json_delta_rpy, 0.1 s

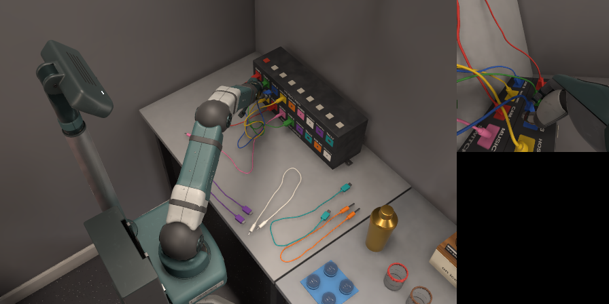R 668 474 134, 68 -9 -73, 16 99 2, 6, tips 15 32 124, 16 61 125, 7 45 63. Base. Camera -115 -640 1497, 29 55 -78, 84 -54 -6

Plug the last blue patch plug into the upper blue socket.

{"arm": {"position": {"x": 1.2, "y": -0.4, "z": -0.7}, "grip": 0.00}}
